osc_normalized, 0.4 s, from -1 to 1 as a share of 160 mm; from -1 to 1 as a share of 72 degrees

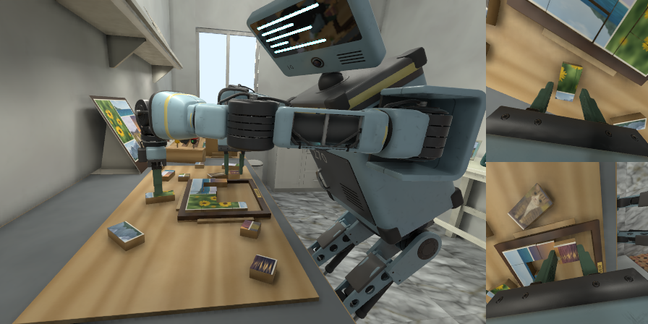R 407 -87 68, 0 0 -100, -100 1 0, 38. L 640 15 53, 0 0 -100, -27 96 0, 51. Base. Camera 488 651 291, -15 -96 -25, -99 14 4

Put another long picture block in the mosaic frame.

[0.005, 0.009, -0.078, 0.000, 0.000, 0.000, 0.45, -0.028, -0.005, -0.108, 0.008, -0.007, 0.000, 0.40, 0.000, 0.000, 0.000]
